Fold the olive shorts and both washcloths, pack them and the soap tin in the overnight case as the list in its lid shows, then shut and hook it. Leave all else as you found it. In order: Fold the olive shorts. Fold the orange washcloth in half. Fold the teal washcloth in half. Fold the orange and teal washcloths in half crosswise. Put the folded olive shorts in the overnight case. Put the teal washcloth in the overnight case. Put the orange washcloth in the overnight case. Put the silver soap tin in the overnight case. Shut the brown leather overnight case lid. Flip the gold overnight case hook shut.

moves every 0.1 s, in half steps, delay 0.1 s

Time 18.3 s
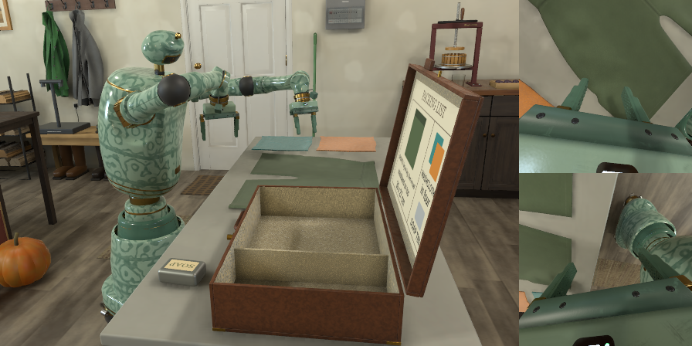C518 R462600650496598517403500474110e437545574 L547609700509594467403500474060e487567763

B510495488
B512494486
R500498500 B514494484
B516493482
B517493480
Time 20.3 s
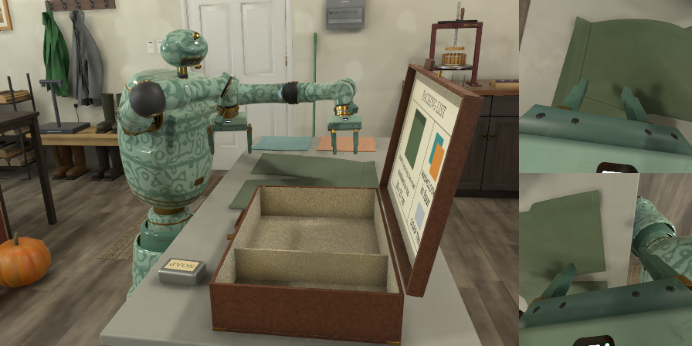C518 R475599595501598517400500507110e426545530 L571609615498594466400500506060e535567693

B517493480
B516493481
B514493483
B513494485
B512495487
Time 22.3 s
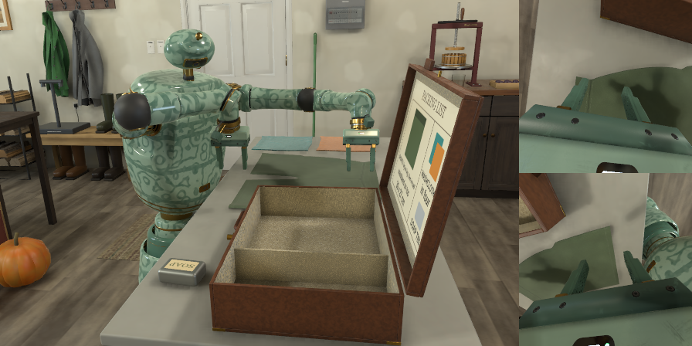C518 R479609576503598521401499517060e424552516 L578616584494593463401500517060e545572667

R518566507508498497500 L527544500491498501500
R515566507506500498500 L522546499
R511566505504500499500 L514550499497500500500
R507562502 L509546499497500500500
R504552502 L506538501
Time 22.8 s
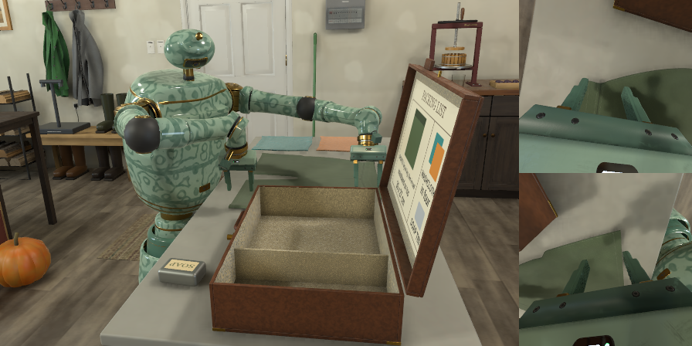C518 R482628578503597526401499516060e427565516 L583629584493591459401500516060e544579665

R498538501 L501530502
R498526501 L498520501
R498514501 L498510501
hold
hold
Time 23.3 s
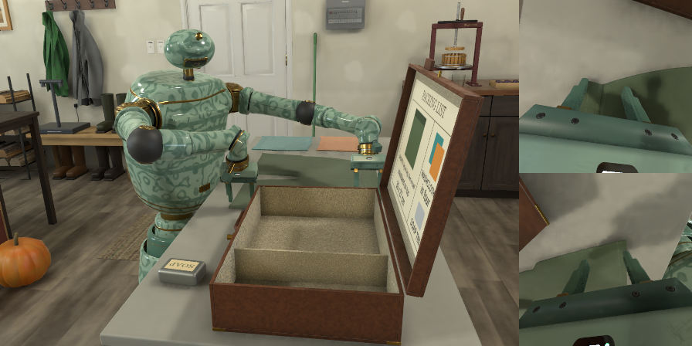C518 R482634578504597525401500516060e428570516 L583634584493591458401500516060e543582665

hold
hold
hold
R500498500
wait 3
R498506501 L500508500
R498514501 L498516501
R500512500 L498512501
hold
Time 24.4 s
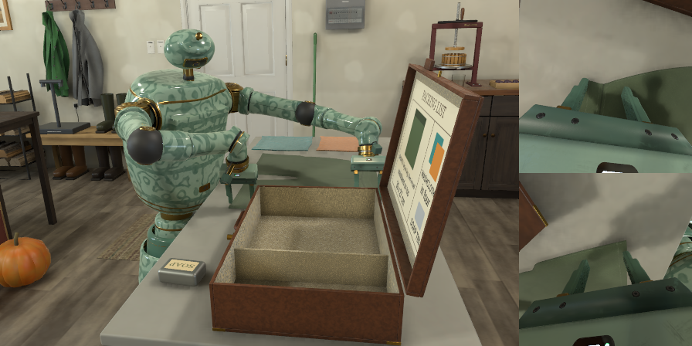C518 R482636578504597525401499516060e428571516 L583636584493591458401500516060e543583665

hold
hold
R498502501 L498504501
R498506501 L498508501
hold
R500502500
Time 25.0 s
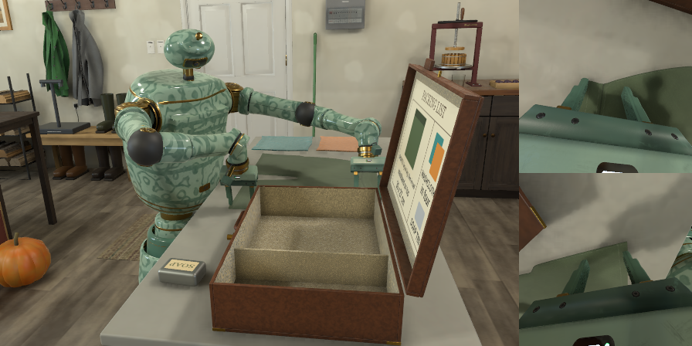C518 R482637578504597525401500516060e428571516 L583636584494591458401501516060e543583665

hold
hold
R500502500
R500506500
hold
hold
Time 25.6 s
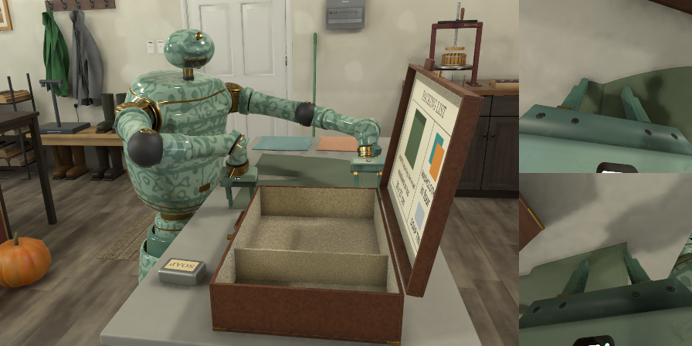C518 R482638578504597525401500516060e428572516 L583636584494590458401501516060e543583665

hold
R500504500
R500508500
hold
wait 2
R503506500502500499491 L497508500501500502491
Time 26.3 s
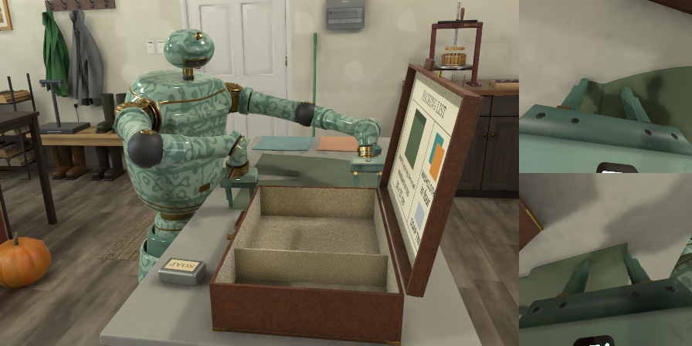C518 R482638578504597525401499516060e428572516 L583636584494590458401501516060e543583665

R504506499 L494508502
R506506498499500498500 L491506501501500502491
R506504498499500498491 L494506502501500502491
R509504499 L494506502501500502491
R507504500500500500491 L494506502501500502491
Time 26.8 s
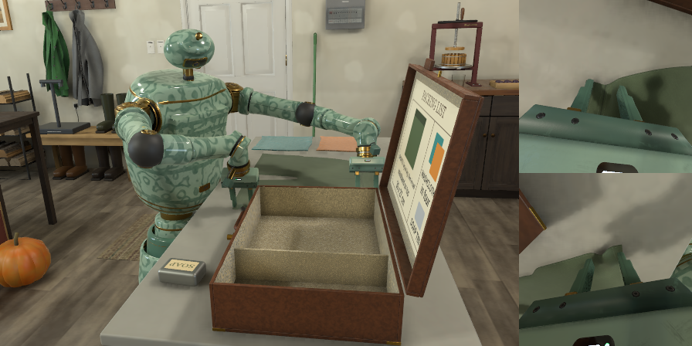C518 R484638578504596526401500516042e428573516 L582636584494591458401500516038e543583666

R506504498 L491506501501500502491
R506504498499500498491 L493506500500500500491
L496506501500500500491
R503504500500500500491
L498506501501500502491
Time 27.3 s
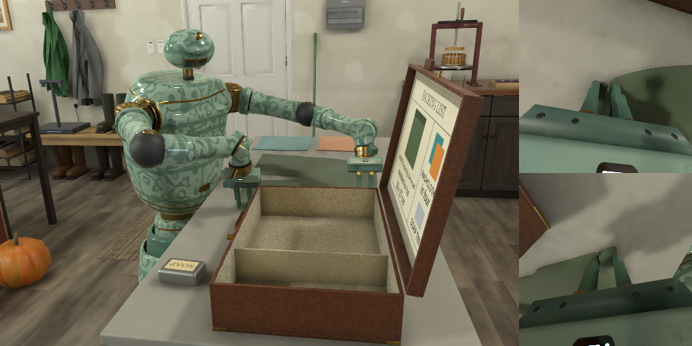C518 R485638577504597526401500516017e429573516 L581636585494590458401501516022e544583667

R500504500500500500492
R500504500 L500506500501500502494
R500504500499500498495
L500506500500500500497
hold
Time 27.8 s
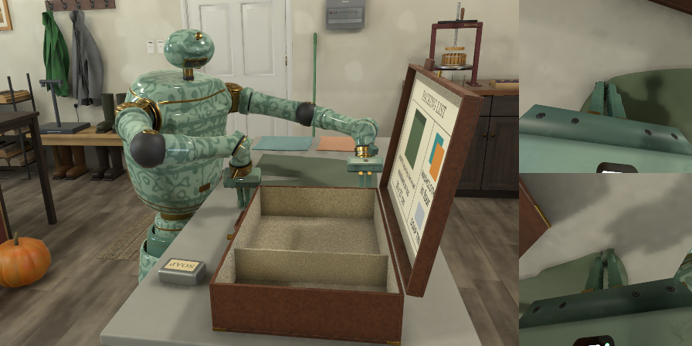C518 R485638577505597525401501516009e429573516 L581636585493590458401500516005e544583667

L500506500500500500497
R499504498501500502496
hold
hold
R500492503497500500500 L501502502
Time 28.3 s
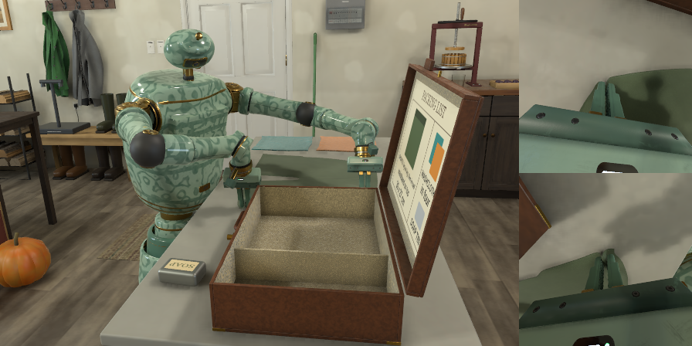C518 R485638577504596526401500516009e429573516 L581636585493590458401500516004e544583668

R500476507496500501500 L501496502
R502458513496500501500 L500486503
R503444518496500501497 L501478504
R504438522494498502500 L501474504
R504440526494498502500 L499474506
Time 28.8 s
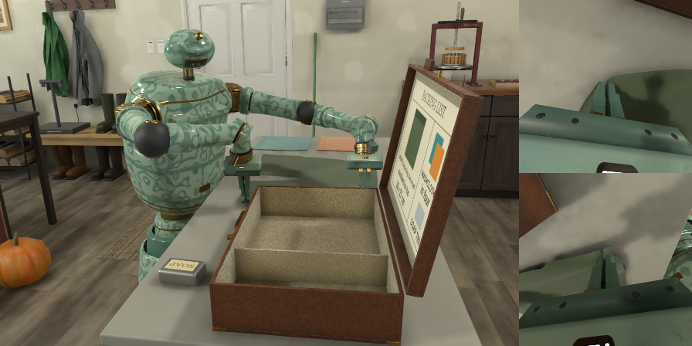C518 R486627581504598522401501516004e433564518 L581632585493591458401500516004e544582669

R505446531492500503500 L499474506
R505448534490500503500 L499474506
R507450537490500503500 L499476506498500501500
R508452541491500501500 L499476506496500501500
R506452542491500501500 L500476503493500500500
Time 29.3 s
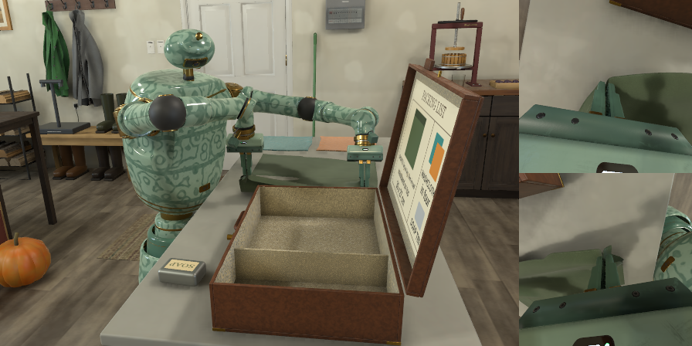C518 R488612591502599513401500516004e443549526 L580626587493590457401500516004e546579672

R506452542490500503500 L501474504
R506454542490500503500 L499474506496500501500
R508454541490500503500 L498476507494500502500
R506458538491500501500 L498480504494498502500
R505464534493500500500 L499482506496498501500
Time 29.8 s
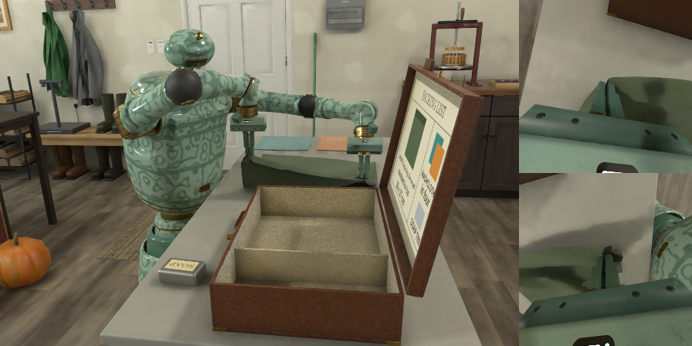C518 R490600602500600503401500516004e451535540 L580619588492587452401500516004e547577676

R503472525493500500500 L500486503497500500500
R503480518 L498490501
R501490509 L498494501
hold
hold
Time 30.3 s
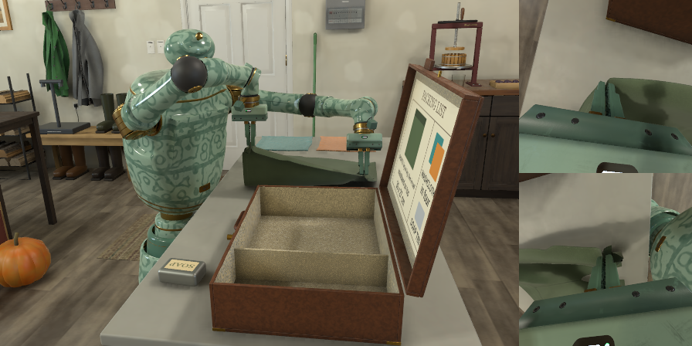C518 R491596606500600500401500516004e453531545 L580617589492587451401500516004e547577677

hold
hold
L500498500
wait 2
B498504500
B495511500
B492518500
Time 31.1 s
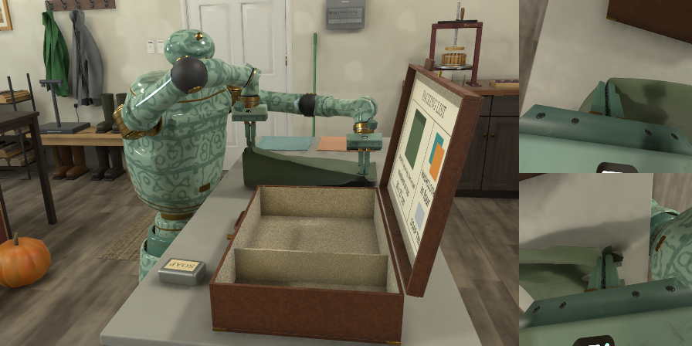C518 R491596608500600501401500516004e454531547 L580617590492587451401500516004e547577679

B489523500
B486529500
B484534501
B482539501
B480543501
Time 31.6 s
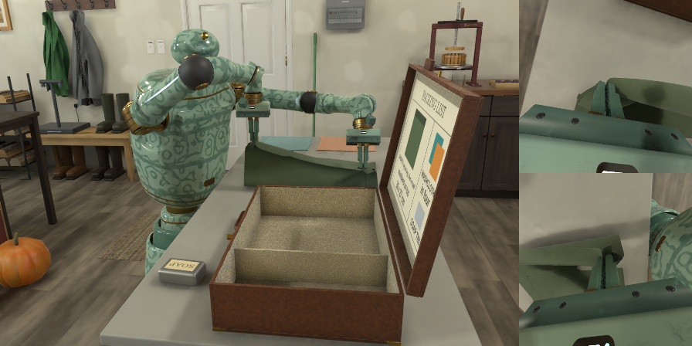C518 R495596627500600501401500516004e457531566 L584617609492587451401500516004e550577698

B479545500
B478547500
B477548501
B477549501
B478547501
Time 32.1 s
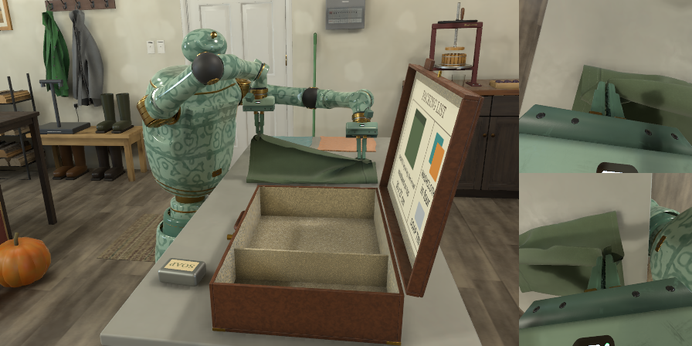C518 R499596655500600500401500515004e462531594 L589617638492587451401500515004e555577726

B479545500
B480543500
R497498500 B482539500
B484534501
B486529501
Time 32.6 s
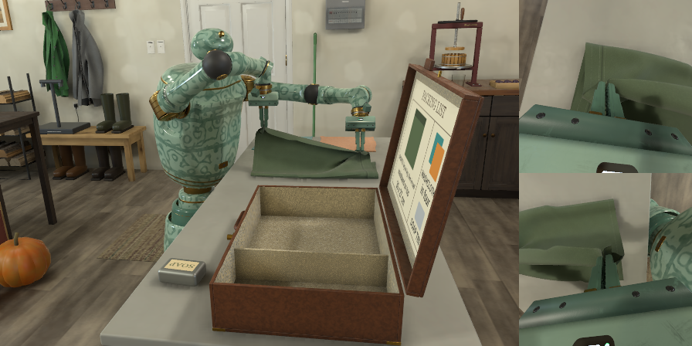C518 R504596679500600500401500515004e466531618 L593617662492587451401500515004e559577750

B489524500
B492517500
B495510500
R498500497500500500500
hold
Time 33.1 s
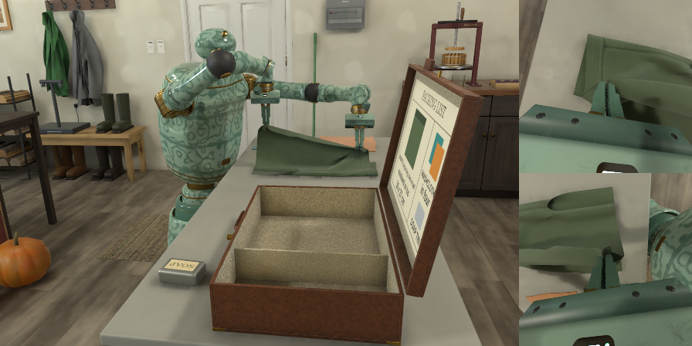C518 R505596688500600500401500515004e468531627 L594617671492587451401500515004e560577759

hold
hold
hold
R499498498 L499496498
R498492494497500500500 L497490492496500501500
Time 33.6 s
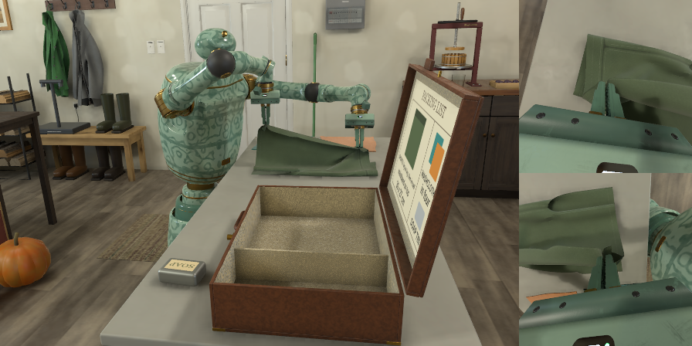C518 R505596688500600500401500515004e468531626 L594617671492587451401500515004e560577759

R495486486494500502500 L495480484488500501500
R493476478490500503500 L494468475480500503500
R495470469485500503500 L492460466476500505500
R494468468484500502500 L493456463474500504500
R494468468484500502500 L493454460474500504500
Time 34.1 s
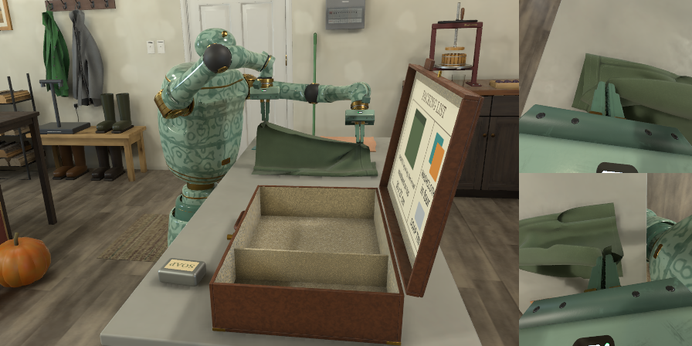C518 R504590681498600490401500515004e464525628 L593609663490577437401500516004e560578759

R494468468484502502500 L492454461474500504500
R494468468485502503500 L493456463474500504500
R494468468485500503500 L493456463472500503500
R492468466484500502500 L493458463472498503500
R492468466484500502500 L490466463474498504500
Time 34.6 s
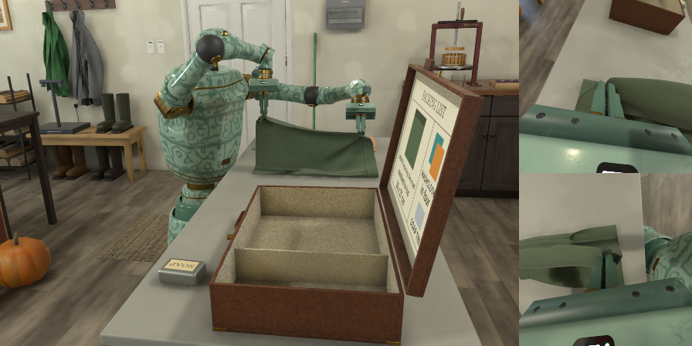C518 R502581672496597476401500516004e458518630 L591597653487558420401500516004e559581756

R492470466485500503500 L491472464472500506500
R494470465485500503500 L493476463471500504500
R494472465484500502500 L493476463471500504500
R493472463484500502500e470462527 L493476463471500504500
R494472462484500502500e462452536 L493478463471500504500
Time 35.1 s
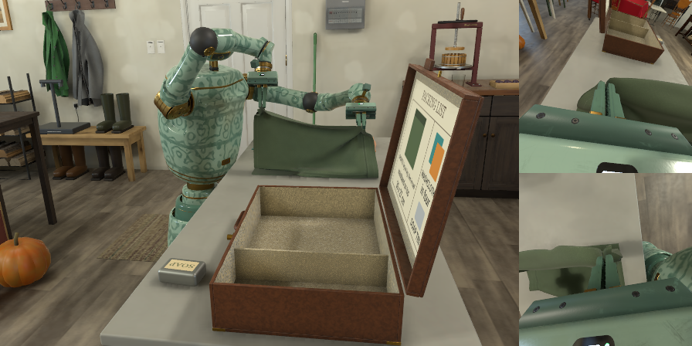C518 R501573662494593463401500515004e452511633 L589590643485535408401500516004e557588751

R493476463484500502500e460450547 L491486464474498504500
R491482464487500502500e468466534 L491496464474498504500
R491488467488500501500e485492503 L494506468476498505500
R492496469490500503500e499510481 L496514471482500503500
R495500476e505512479 L495514476487500502500
